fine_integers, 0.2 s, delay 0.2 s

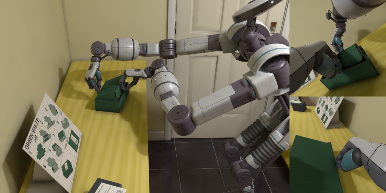R 932 -252 877, -31 19 -93, 72 69 -10, 0, tips 18 61 150, 26 71 157, 9 56 84. L 775 -222 903, 49 0 -87, -87 8 -49, 0, tips 22 -48 152, 30 -63 154, 5 -58 151. Base. Camera 765 1513 1902, -5 -85 -52, -100 7 -1
93179,-25229,87678,-11089,-25463,-697,0,1761,6149,14966,2637,7127,15693,890,5557,8360,77537,-22173,90289,-18487,19958,-4897,0,2172,-4785,15233,3014,-6324,15391,531,-5842,15134,0,0,0

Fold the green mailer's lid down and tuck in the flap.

93370,-25309,87319,-10919,-25363,-654,0,2374,7572,14417,2977,3935,14368,882,5529,8124,78034,-22109,89906,-18506,20189,-4694,0,2168,-5120,15123,3063,-6513,15457,529,-6353,15445,7,11,-2
